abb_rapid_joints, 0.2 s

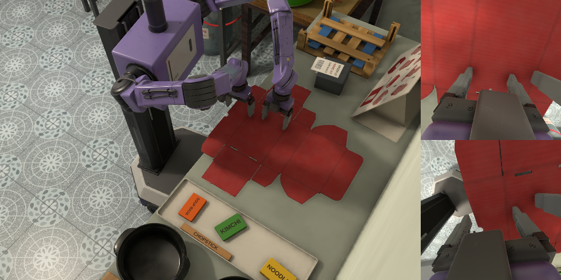R joints 117 2 59 114 -60 -65 37, 337 44 26, 7 -1 -100, 99 -14 7, 94. L joints 114 20 50 97 -43 -57 -27, 487 41 25, -3 -20 -98, -99 15 0, 80. Torso joints 687. Base. Camera 778 -924 1387, -29 48 -83, 89 45 -6
T_ROB_R: MoveAbsJ [117.2,2.2,59.5,113.9,-59.8,-65.2,37.3], vmax, fine, tool0;
T_ROB_R: g_MoveTo 94.0;
T_ROB_L: MoveAbsJ [113.6,20.4,49.5,96.9,-43.4,-57.1,-26.8], vmax, fine, tool0;
T_ROB_L: g_MoveTo 80.0;
Set_torso [687.4];
Set_base [0.0,0.0,0.0];

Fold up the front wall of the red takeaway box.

T_ROB_R: MoveAbsJ [115.8,1.9,58.2,112.7,-61.4,-64.1,36.6], vmax, fine, tool0;
T_ROB_L: MoveAbsJ [111.6,19.5,48.6,95.8,-45.1,-54.9,-27.5], vmax, fine, tool0;
